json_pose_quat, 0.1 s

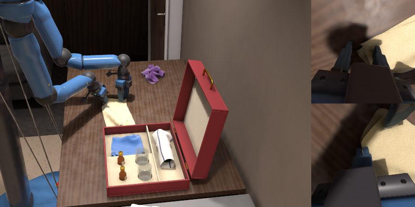R 391 191 21, 36 39 -85, 74 -68 0, 2. L 496 212 20, -3 -3 -100, -60 -80 4, 47. Base. Camera 359 -1693 1172, 14 84 -53, 99 -16 1
{"right": {"position": [0.391, 0.191, 0.021], "rotation": [0.109, -0.880, -0.388, -0.250], "gripper": 0.002}, "left": {"position": [0.496, 0.212, 0.020], "rotation": [0.020, 0.948, -0.316, -0.008], "gripper": 0.047}, "base": [0.000, 0.000, 0.000]}

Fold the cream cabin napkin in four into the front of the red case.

{"right": {"gripper": 0.005}, "left": {"position": [0.496, 0.211, 0.019], "rotation": [0.019, 0.948, -0.317, -0.008]}}
